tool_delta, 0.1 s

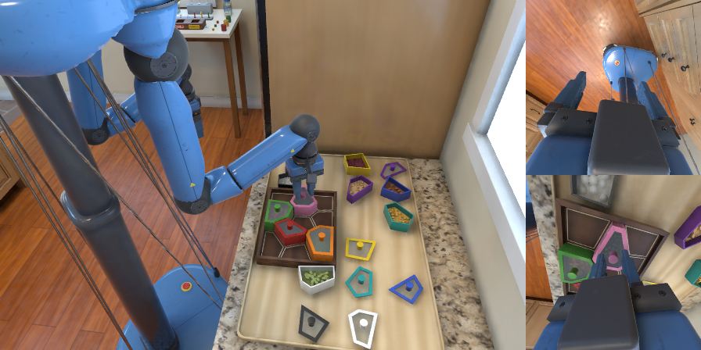R 75 794 800, 0 100 1, 95 0 30, 30. L -297 795 1147, 0 100 0, 61 0 -79, 94. Base. Camera 882, -4 67 74, 100 5 0

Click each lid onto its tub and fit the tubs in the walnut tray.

R493498486497500502505 L500500500 B500500500
